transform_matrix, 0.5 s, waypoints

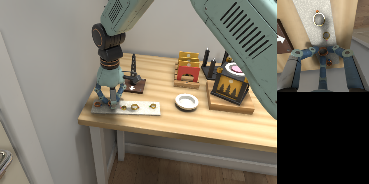R 543 64 23, 1 0 -100, -20 98 0, 27, tips 0 -21 147, 19 11 146, -19 11 146. Base. Camera -27 324 546, 67 -43 -61, -52 -85 3
matrix: -0.979 -0.203 0.006 0.543 -0.203 0.979 -0.001 0.064 -0.006 -0.002 -1.000 0.023; gripper: 0.027; thumb: 0.000 -0.021 0.147; index: 0.019 0.011 0.146; middle: -0.019 0.011 0.146
base: 0.000 0.000 0.000

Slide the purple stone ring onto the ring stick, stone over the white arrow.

matrix: -0.979 -0.203 0.006 0.543 -0.203 0.979 0.001 0.064 -0.006 0.000 -1.000 0.027; gripper: 0.021; thumb: 0.000 -0.019 0.147; index: 0.017 0.010 0.146; middle: -0.016 0.009 0.146
base: -0.001 0.000 0.000
